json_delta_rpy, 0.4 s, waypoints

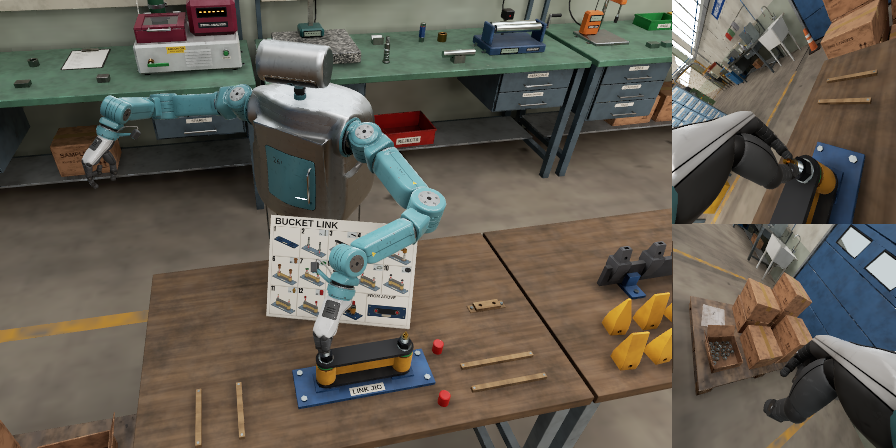R 521 -424 272, 0 0 -100, 99 -14 0, 26, tips 15 19 124, 15 75 125, 6 44 74. L 583 448 159, -1 0 -100, -97 -23 1, 1, tips 16 -35 124, 16 -57 126, 7 -44 66. Base. Camera 1197 864 1118, -66 -42 -62, -55 83 2

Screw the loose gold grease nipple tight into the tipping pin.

{"right": {"position": {"x": 0.1, "y": 0.1, "z": 0.0}, "thumb": {"thumb_x": 0.0, "thumb_y": 0.4, "thumb_z": 0.0}, "index": {"index_x": 0.0, "index_y": -0.1, "index_z": 0.0}, "middle": {"middle_x": 0.0, "middle_y": 0.2, "middle_z": -0.7}}, "left": {"position": {"x": 0.9, "y": 2.3, "z": 0.8}, "rotation": {"roll": -0.3, "pitch": -0.3, "yaw": -41.2}, "grip": 0.00, "thumb": {"thumb_x": -0.3, "thumb_y": -9.6, "thumb_z": -2.7}, "index": {"index_x": 1.6, "index_y": 10.1, "index_z": -3.9}, "middle": {"middle_x": 0.0, "middle_y": 0.1, "middle_z": -1.2}}}
